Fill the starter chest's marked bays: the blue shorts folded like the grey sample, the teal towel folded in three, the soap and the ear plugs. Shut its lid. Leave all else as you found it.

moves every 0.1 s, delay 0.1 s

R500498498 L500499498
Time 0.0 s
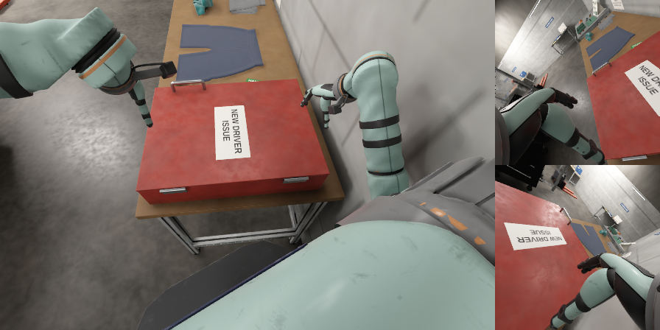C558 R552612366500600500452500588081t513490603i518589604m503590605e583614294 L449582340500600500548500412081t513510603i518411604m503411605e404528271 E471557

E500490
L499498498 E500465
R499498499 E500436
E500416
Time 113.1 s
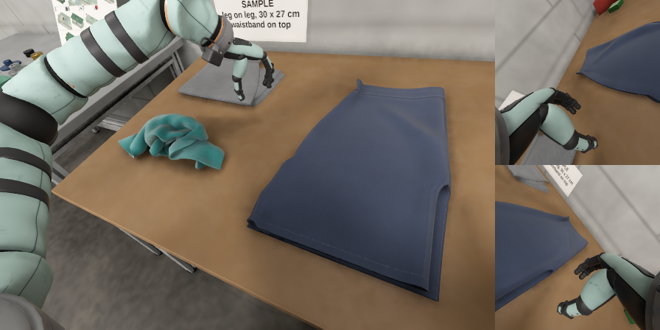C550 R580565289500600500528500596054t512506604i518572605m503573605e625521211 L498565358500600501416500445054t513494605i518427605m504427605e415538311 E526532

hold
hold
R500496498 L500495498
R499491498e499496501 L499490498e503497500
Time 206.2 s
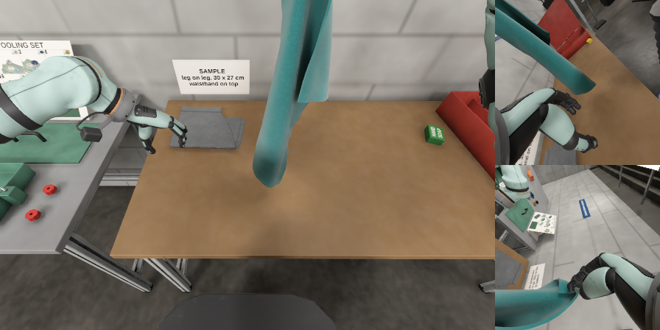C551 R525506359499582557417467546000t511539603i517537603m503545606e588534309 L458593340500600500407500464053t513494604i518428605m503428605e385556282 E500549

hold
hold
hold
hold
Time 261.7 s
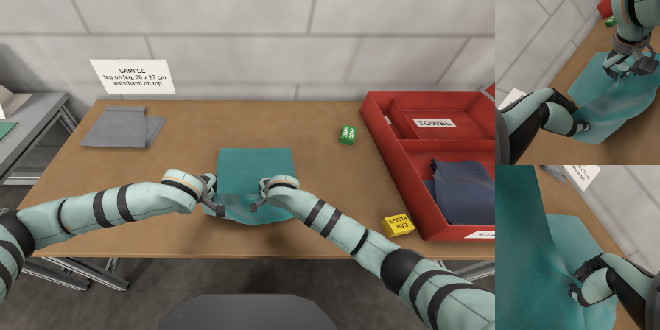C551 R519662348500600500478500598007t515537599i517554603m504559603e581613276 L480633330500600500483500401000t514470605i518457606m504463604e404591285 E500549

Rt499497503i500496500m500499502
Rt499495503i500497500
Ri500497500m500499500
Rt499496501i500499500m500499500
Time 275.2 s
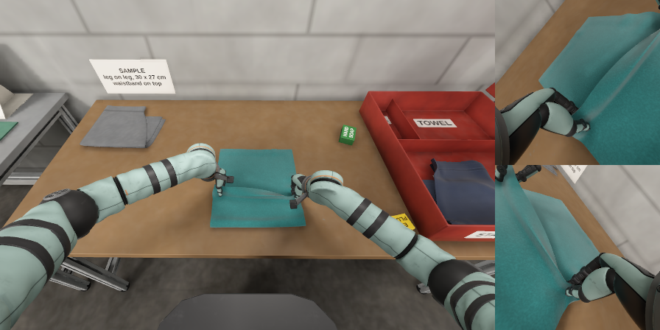C551 R544659349500600500478500597000t513530605i518542606m503541606e598609270 L482660352501594467483468407000t514470605i518457606m504463604e424592296 E500549

R502503498 L498502503498500500500
hold
R501500499
hold
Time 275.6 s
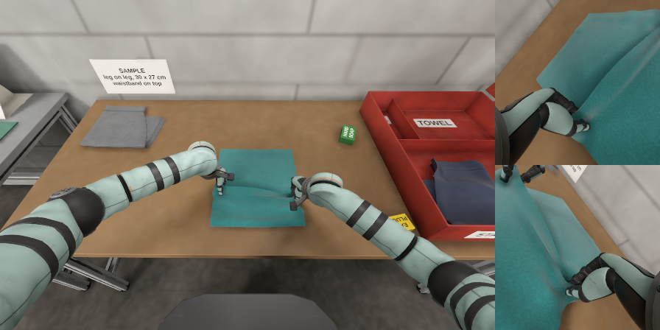C551 R544661348500600500478500597000t513531605i518542606m503541606e598609270 L482660353501593465483465408000t514470605i518457606m504463604e426592297 E500549

R501499499
hold
R501499500t505538478i497476486m501489492 L498499501t504462478i497524486m501508494
R501499501t501517492i499494496m500504498 L498498502t501482492i499505497m500493500
R501499502t499490499i500518501m500522501 L498497503t499509499i500482501m500476501
R501499503t499479500i499523500m500525501 L499497503t498521500i499477500m500473501
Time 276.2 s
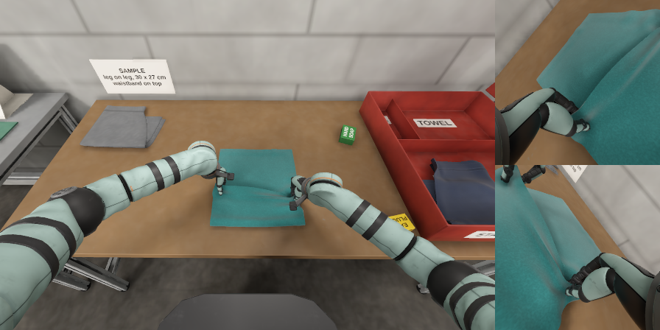C551 R544661349500600500478500597001t514532605i518546606m503544605e598609270 L482660354501594465483465408000t515469605i518454606m503458605e426591297 E500549

R500499503t499476500i499523498m500522499 L500497503t498525499i499477498m500477499
R499498502t499479499i499513499m500511499 L500497502t499516499i499487498m500488499
R499498502t500493499i500504499m500503499 L500497502t500505499i500496499m500495500
R500498502t499500500 L500497503
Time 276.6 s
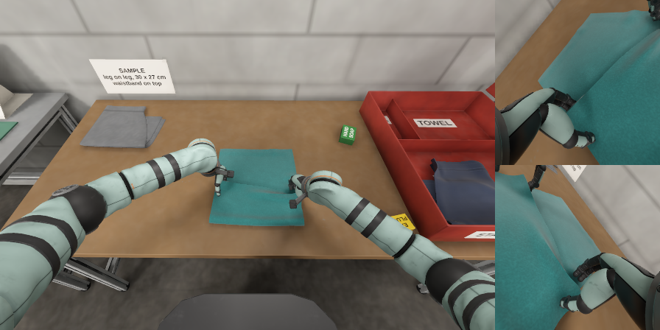C551 R544661350500600500478500597047t513508604i517569605m503568605e597609271 L481660355501594465483465408045t513490604i517432605m503433605e427591297 E500549

R500498502t500503501 L500498503
R499498502 L500498503
R499498502 L499497503
R500498502t500501500 L499497502
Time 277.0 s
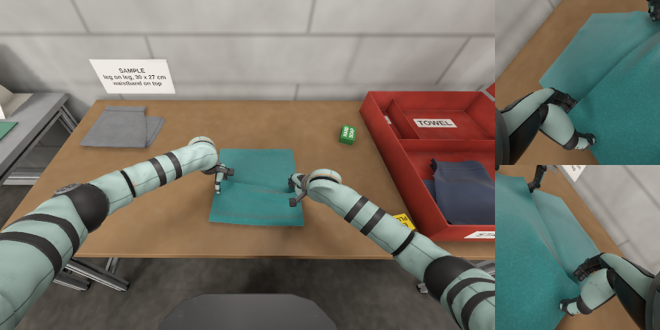C551 R544661352500600500478500597045t513510605i518568605m503568605e597609272 L481659357501593464483465408045t513489604i518432605m503432605e428590298 E500549

R499498502 L500497502
R499499502 L500497502
R500499502 L500497502
hold
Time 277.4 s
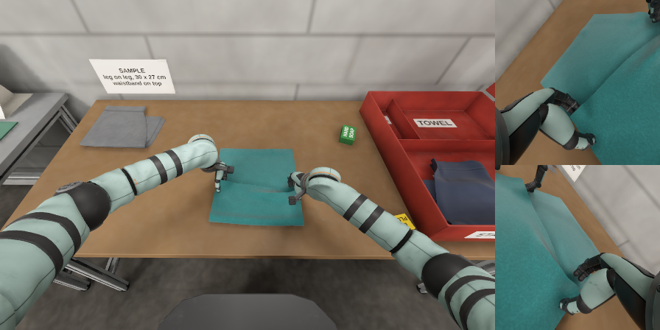C551 R544661353500600500478500597045t513511605i518568605m503568605e596608273 L481659358501594465483465408045t513489604i518432605m503432605e429590299 E500549

hold
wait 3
L499499498
hold
hold
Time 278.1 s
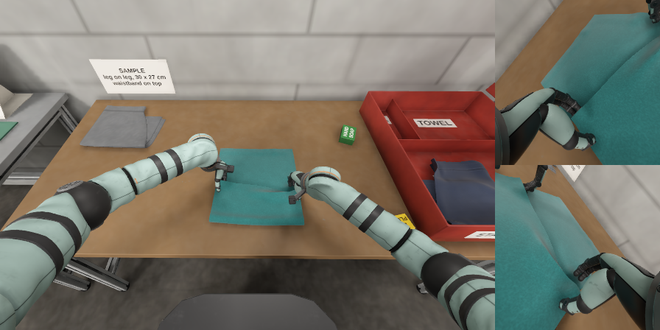C551 R544661353500600500478500597045t513511605i518568605m503568605e596608273 L481659358501594465483465408045t513489604i518432605m503432605e429590299 E500549

hold
R500494501 L500497504502500500500
R500490503 L500496509504500500500
R499487506e500493509 L500494512507500500500
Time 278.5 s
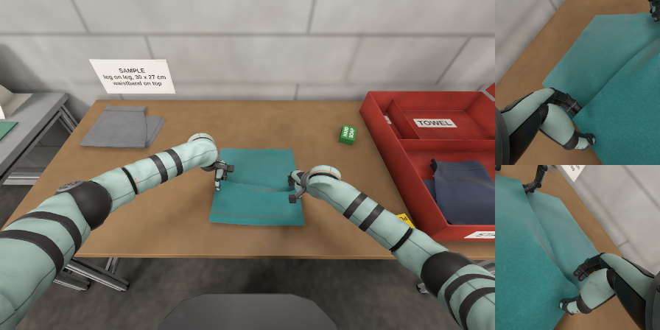C551 R544659354500600500478500597045t513511605i518568605m503568605e597608274 L481658361501594467483468407045t513489604i518432605m503432605e430590299 E500549

R499485509e500491512 L500492514509500500500m500501500
R500483512 L499489515510500500500
R500482514 L500487515511500500500
R500483515 L500484513511500500500
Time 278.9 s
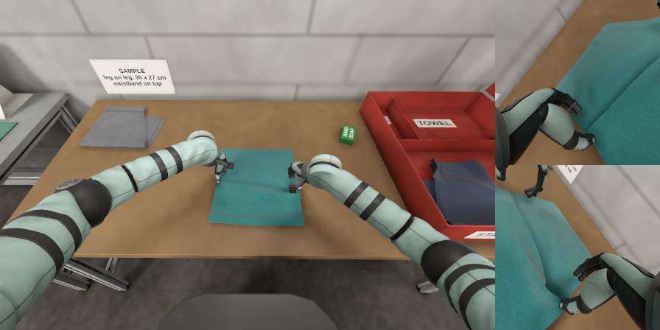C551 R544652360500600500478500597045t513511605i518568605m503568605e596604279 L481655368500598481483482403044t513489604i518432605m503433605e429589299 E500549

R499484515 L500483511511500500500
R499486514 L501483509510500500500
R500488512 L500485506508500500500
R500491510 L500488503506500500500
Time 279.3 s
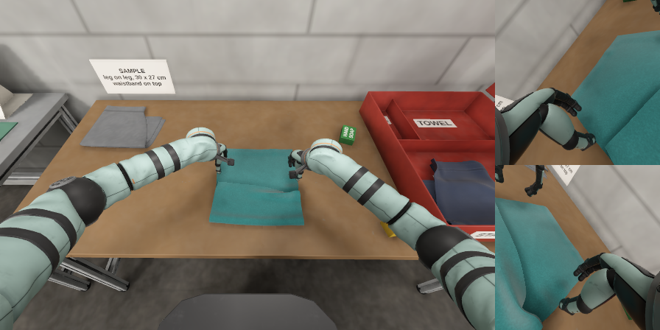C551 R544647366500600500478500597045t513511605i518568605m503568605e595601284 L481648373500600496484496401044t513489604i518432605m503433605e426588299 E500549

R500494507 L501490501505500500500e497496501
R500496503 L500494500
hold
hold
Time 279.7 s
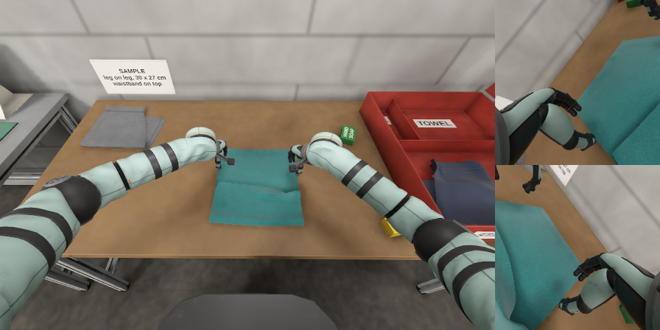C551 R544646368500600500478500597045t513511605i518568605m503568605e594600286 L482646374500600500484500401044t513489604i518432605m503433605e425587299 E500549

L500498499
R500498499
Re500504503 Le498503502
Re502508504 L500497499e496507503
R500498499e503510504 Le495509504
Re503511505 Le495509504
